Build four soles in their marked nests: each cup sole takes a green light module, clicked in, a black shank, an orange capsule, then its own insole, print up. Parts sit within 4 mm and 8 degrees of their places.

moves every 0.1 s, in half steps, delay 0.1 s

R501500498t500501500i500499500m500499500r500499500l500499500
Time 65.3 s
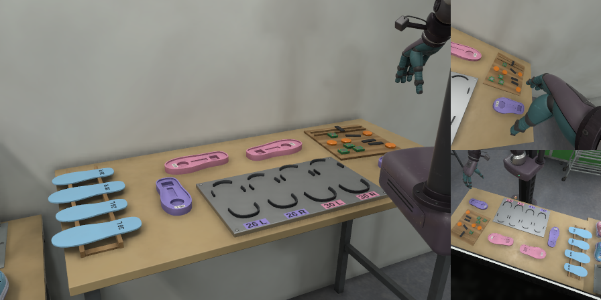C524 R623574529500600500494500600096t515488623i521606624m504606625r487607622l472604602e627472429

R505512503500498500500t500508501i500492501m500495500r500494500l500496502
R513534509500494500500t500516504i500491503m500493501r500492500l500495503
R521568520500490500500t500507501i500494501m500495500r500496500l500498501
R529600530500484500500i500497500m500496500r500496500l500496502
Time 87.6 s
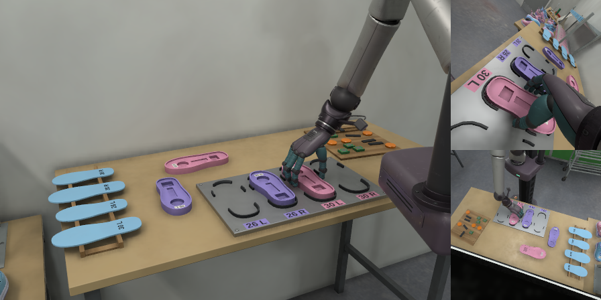C524 R554633504500600500409500458079t515499625i521592626m504592626r487593622l473592608e595501486

R499476497
R489458496
R455450491
R416456486e465484465
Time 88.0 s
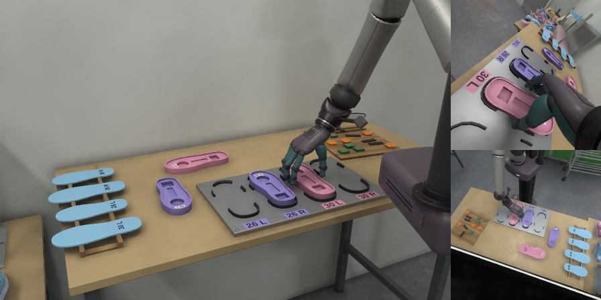C524 R553630504500600500409500458083t515498625i521596626m504596626r487596622l473597606e595499485

R385472481e446500470
R370486479500502500500e436512476
R364494478e434522480
R364496478501504503500e433528482
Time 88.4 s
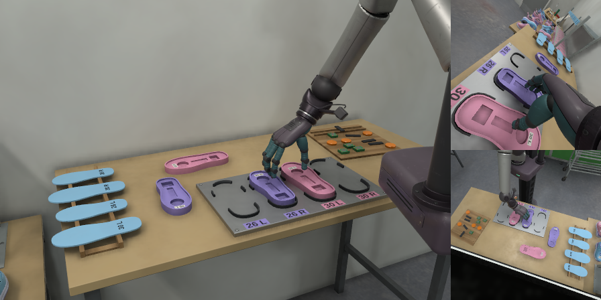C524 R538625502501600500409501458084t515497625i521596626m504596626r487596622l473597606e589498480

R364498478
R364498478501504503500
R364498478
R364498478500504500500
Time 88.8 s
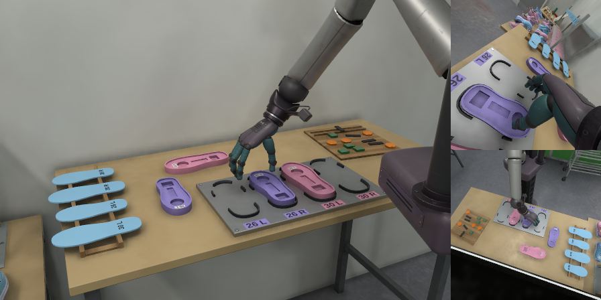C524 R516625499500600500408500460084t515497625i521596626m504596626r487596622l473597606e578503477

R364498478e424548468
R364498478e422554464
R364498478502502501500e424558463
R365498476e428566465
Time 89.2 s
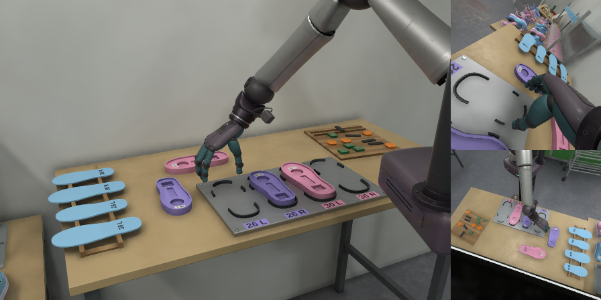C524 R493625496501600500408501461084t515497625i521596626m504596626r487596622l473597606e566510472

R368502478501504503500e430574466
R377508479
R407520483
R442528489
